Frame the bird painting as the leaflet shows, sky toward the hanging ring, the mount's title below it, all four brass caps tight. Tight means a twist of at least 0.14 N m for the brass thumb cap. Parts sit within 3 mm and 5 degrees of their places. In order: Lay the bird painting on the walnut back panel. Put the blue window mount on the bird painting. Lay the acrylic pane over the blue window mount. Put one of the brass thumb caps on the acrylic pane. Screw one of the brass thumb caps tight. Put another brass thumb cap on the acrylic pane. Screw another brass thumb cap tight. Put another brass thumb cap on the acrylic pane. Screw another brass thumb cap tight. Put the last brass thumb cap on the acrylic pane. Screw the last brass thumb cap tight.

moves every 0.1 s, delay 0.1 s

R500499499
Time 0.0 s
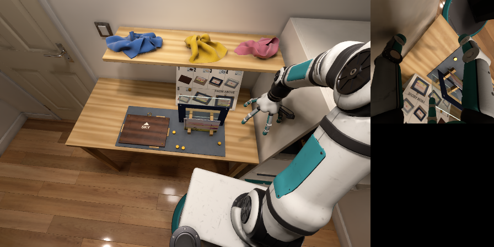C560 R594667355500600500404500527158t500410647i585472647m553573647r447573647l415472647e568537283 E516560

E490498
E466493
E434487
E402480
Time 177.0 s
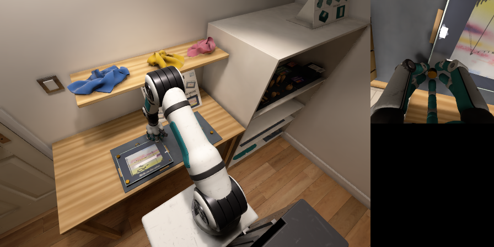C550 R456717399500600500400500490031t500477647i522492647m514519647r486519646l478493646e488574345 E468550

R501499499500449500500
R501499500500448500500
R501499500500448500500
R501499499500448500500
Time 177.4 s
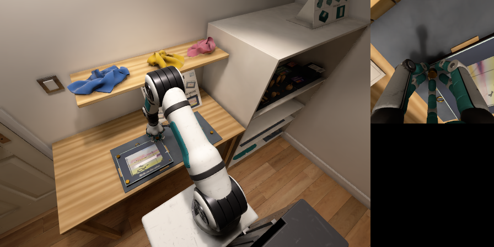C550 R456717399500600500437500422031t500477647i522492647m514519647r486519646l478493646e488574345 E468550

R501499499500449500500
R501498500500449500500
R501499500500448500500
R501499500500458500500
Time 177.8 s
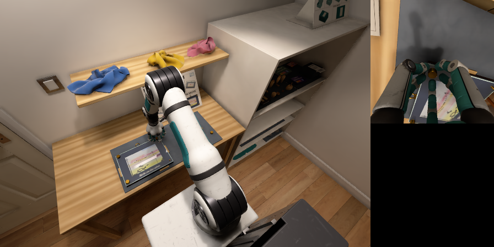C550 R456717399500600500512500401031t500477647i522492647m514519647r486519646l478493646e488574345 E468550

R501499499500479500500
hold
hold
Rt500501500i498501500m499498500r501499500l501500500
R502499500500501501500t500505500i495502500m497496500r503496500l504501500
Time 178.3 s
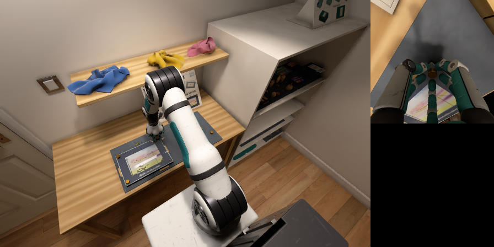C550 R456717399500600500530500405030t500478647i522493647m514519647r487519646l479493646e488574344 E468550

R502499500500502501500t500505500i494502500m496496500
R501499499500503500500t500505500i494502499m496495499r503496500l505502500
R501499499500508500500t500505500i494502499m496495499r503496500l505502500
R501499500500517500500t500503500i494502500m497495500r503496500l505502500
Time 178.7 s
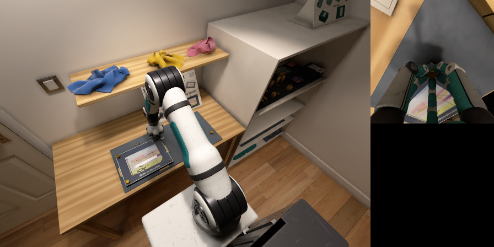C550 R457717399500600500523500403019t500483647i516495647m510514647r490515647l483495647e488574344 E468550

R501500500500532500500t500502499i498501499m499499499r501499499l502500499
R501500499500545500500t500504497i494502496m496495496r503494496l506501496
R501500499500551500500t500508495i490504493m493491493r506490493l511502493
R501500500500552500500t500509495i488505492m492490493r507488493l513503493
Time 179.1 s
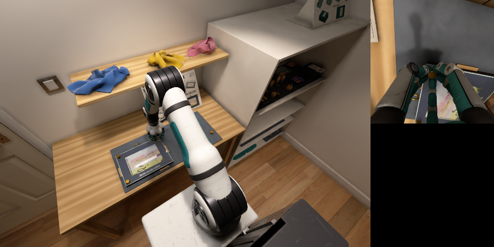C550 R457717399500600500462500407017t500484646i515495647m510513646r491514646l484495646e488574345 E468550

R500499500500551500500r506489493
R500499500500551500500i489505494
R501499500500552500500
R501499500500552500500l511504494
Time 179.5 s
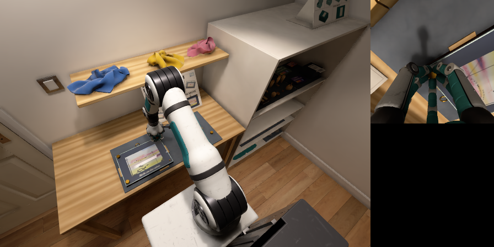C550 R456717399500600500408500462016t500484646i515495646m510513646r491514646l485495646e488574345 E468550

R501499500500552500500
R501499500500551500500
R501499500500551500500
R501499500501552500500
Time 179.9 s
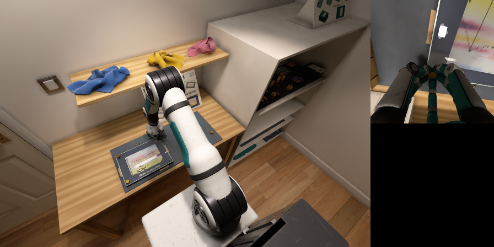C550 R457717399500600499404501529016t500484646i515495647m510513646r491514646l484495646e488574345 E468550

R501499500501552500500
R501499500500552500500i488505493m491491493r505489494l511503494
R501499500500552501500
R501499500500551501500
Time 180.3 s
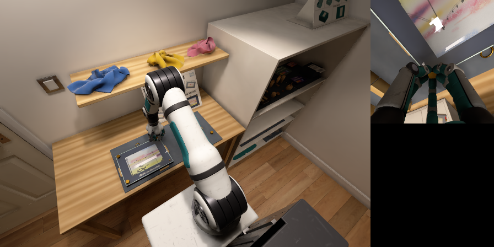C550 R456717399500600500463500593016t500484646i515495646m509513646r491513646l484495646e488574345 E468550

R501499500500551500500
R502499500500552500500
R502499500500552500500
R502499500500551500500
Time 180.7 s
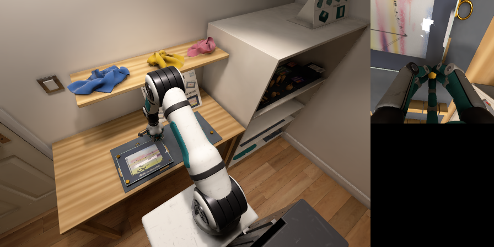C550 R456717399500600500541500591016t500484646i514495646m509513646r491513646l484495646e488574345 E468550

R502499500500551500500
R502499500500552500500
R501499499500552500500
R501499499500552500500
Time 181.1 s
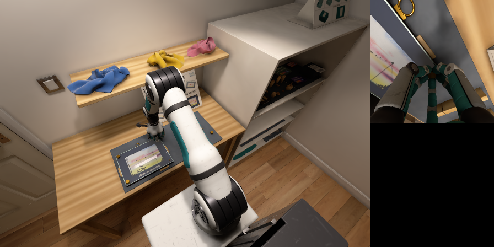C550 R456717399500600500594500535016t500484646i514495646m509513646r490513646l484495646e488574345 E468550

R502499499500551500500
R502499499500551500500
R501499499500552500500
R501500499500552500500
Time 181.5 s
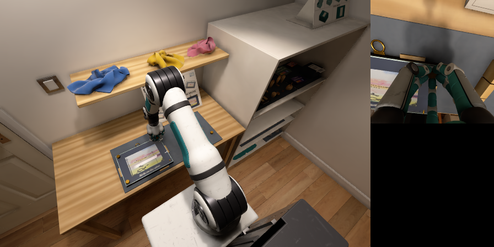C550 R457717399500600500591500458016t500484646i514495646m509513646r490513646l484495646e488574345 E468550

R501500499500541500500
R501499499500521500500
hold
hold
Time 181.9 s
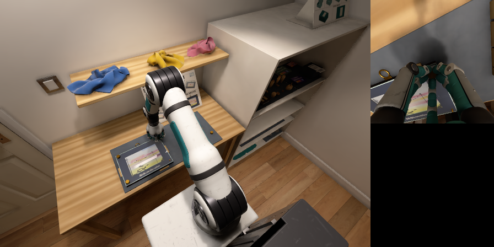C550 R457718399500600500568500427016t500484646i514495646m509513646r490513646l484495646e488574345 E468550

Rt500506497i491504495m493493495r505491495l510504495
R501499499500498500500t500502499i496501498m497497498r502497498l504501498
R501499499500491500500t500499500i501500500m501500500r500501500l499500500
R501499499500482500500m500501500
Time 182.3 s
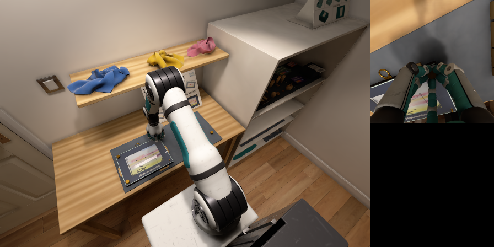C550 R457717399500600500573500431018t500483647i515495647m509513646r490514646l483494647e488574345 E468550

R501500500500468500500m500501500r499501500l499500500
R501500500500455500500t500500499i500500499m501501500
R501499500500450500500t500498500i502499500m502502500r498502500l497499500
R501499499500449500500t500494500i506497500m503504500r497504500l495499500
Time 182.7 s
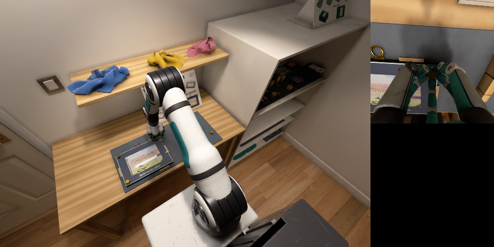C550 R457718399500600500599500486021t500482646i517495646m510515646r489515646l482494647e488574345 E468550

R501499499500448500500m503503500r498503500l496499500
R501499500500448501500t500497500i504499500
R501499500500448501500m501501500
R501499500500448500500
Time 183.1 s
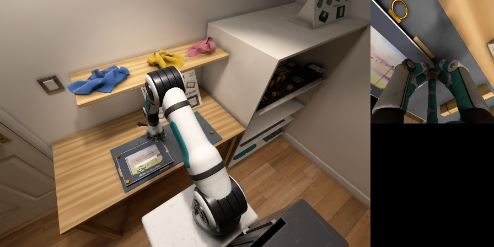C550 R457718399500600500579500561029t500477647i522493647m513518646r487518646l478493647e488574345 E468550

R501498500500448500500
R501499500500449500500r500501500
R501499499500449500500
R500499499500448500500
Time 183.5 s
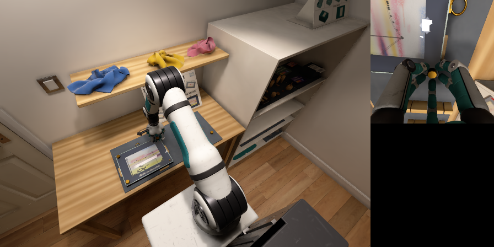C550 R457718399500600500512500599030t500477647i522493647m513518646r487519646l478493647e488574345 E468550

R501499500500448500500
R501499500500449500500
R501499500500449500500
R501499499500448500500
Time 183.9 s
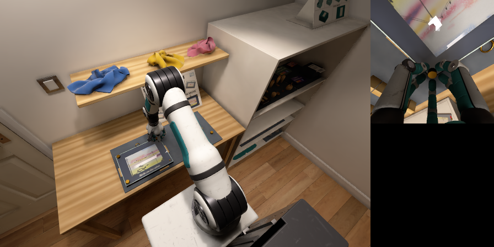C550 R456717399500600500438500578030t500477647i522493647m513518646r487519646l478493647e488574345 E468550

R501499499500448500500
R501499500500449500500
R501499500500449500500
R501499499500448500500
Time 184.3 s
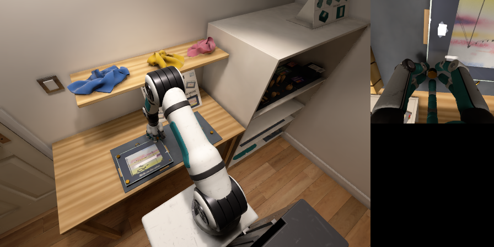C550 R457717399500600500401500510030t500477647i522493647m513518646r487519646l478493647e488574345 E468550

R501499499500448500500
R501499500500448500500
R501499500500448500500
R501499499500449500500
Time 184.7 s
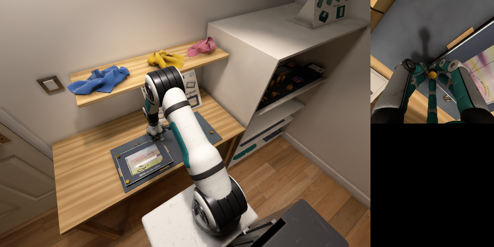C550 R456717399500600500423500436030t500477647i522493647m513518646r487519646l478493647e488574345 E468550

R501499499500449500500
R501498500500448500500
R501498500500448500500
R501499500500449500500
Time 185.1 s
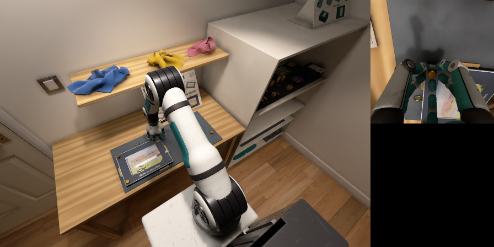C550 R456717399500600500492500400030t500477647i522493647m513518646r487519646l478493647e488574345 E468550

R501499499500459500500
R501499499500479501500
hold
R501499500500500500500
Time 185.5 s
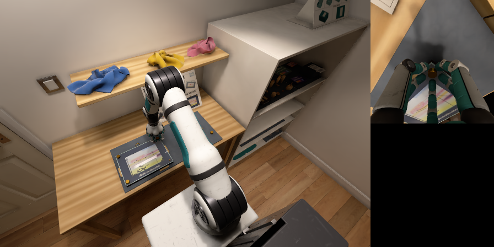C550 R456717399500600500530500405030t500477647i522493647m513518646r487519646l478493647e488574345 E468550

hold
hold
Rt500503500i497501500m499498500r501498500l503501500
R501499499500501500500t500505500i495501500m498496500r502496500l505502500
Rt500505500m497496500
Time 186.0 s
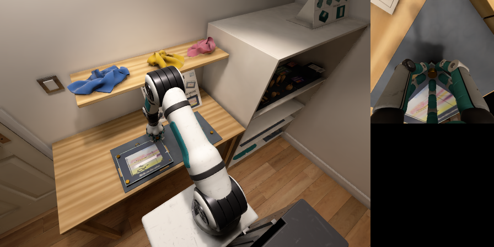C550 R456717399500600500529500404028t500478647i521493647m513517646r487518647l479493647e488574345 E468550

R501499499500502500500t500505500i495501500m497496500r503496500l505502500
R501500500500509500500t500505500i495502500m497496500r503496500l505502500
R501500500500518500500t500501500i495502500m497496500r503496500l505502500
R502500499500532500500t500501499i498501499m499499499r501499499l502500499
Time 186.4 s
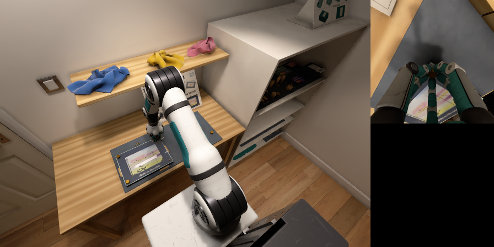C550 R456717399500600500519500402018t500483647i516494647m511514647r490514647l484496648e488574345 E468550

R502500499500545500500t500505497i494502496m496495496r503495496l506501496
R501501500500550500500t500508496i490504494m493492494r506492494l511502493
R501500500500551500500t500510495i488505493m492490493r507490493l514503492
R501499499501552500500r507490494
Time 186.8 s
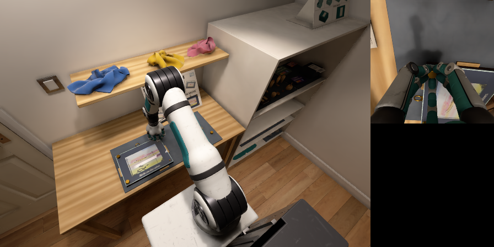C550 R456717399500600500454500411016t500484646i515494647m510513646r491513646l485496646e488574345 E468550

R501500499501552500500
R501499499500552500500
R501499499500552500500
R501500500500551500500
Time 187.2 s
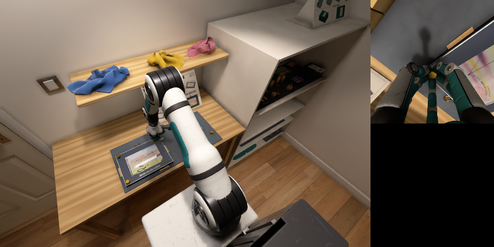C550 R456717399501600500404501471016t500484646i515494647m509513646r491513646l485496646e488574345 E468550

R501499500500551501500
R501499499500552501500
R501500499500552500500
R501500500500551500500
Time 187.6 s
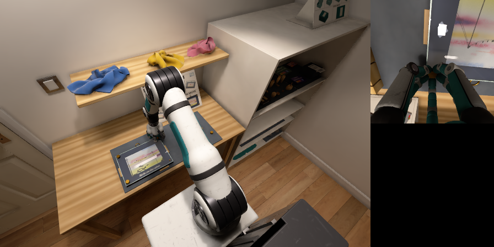C550 R456718399500600500412500548016t500484646i515494647m509513646r491513646l485496646e488574345 E468550

R501499500500551500500
R501499500500552500500
R501500500500552500500
R501500500500552500500
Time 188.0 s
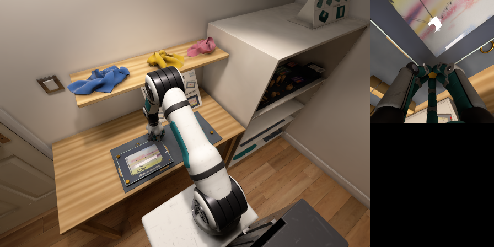C550 R457718399500600500472501596016t500484646i515494647m509513646r491513646l485496646e488574345 E468550

R501499500500552500500
R501499500501551500500i488506493m493489494r506490494
R501500500501551500500
R501500500500552501500
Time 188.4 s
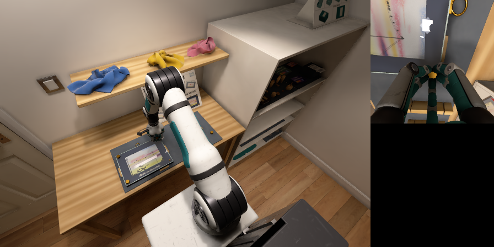C550 R457718399500600500549500587016t500484646i515494647m510513646r491513646l485495646e488574345 E468550

R501500500500552501500
R501500500500552500500
R501500500500551500500
R501500500500551500500
